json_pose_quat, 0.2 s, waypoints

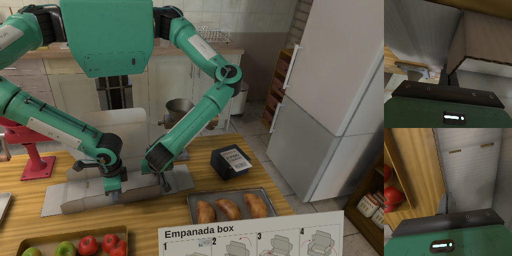R 574 -90 49, -4 -1 -100, -100 8 4, 2. L 475 69 24, -57 5 -82, -9 -100 0, 2. Base. Camera 1157 -94 717, -75 34 -57, 37 93 7
{"right": {"position": [0.574, -0.090, 0.049], "rotation": [0.017, 0.679, -0.734, -0.012], "gripper": 0.002}, "left": {"position": [0.475, 0.069, 0.024], "rotation": [0.014, -0.953, 0.041, 0.300], "gripper": 0.002}, "base": [0.000, 0.000, 0.000]}

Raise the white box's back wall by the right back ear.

{"right": {"position": [0.574, -0.090, 0.043], "rotation": [0.016, 0.676, -0.736, -0.009], "gripper": 0.000}, "left": {"position": [0.471, 0.069, 0.027], "rotation": [0.016, -0.959, 0.042, 0.281], "gripper": 0.018}, "base": [0.000, -0.001, -0.001]}
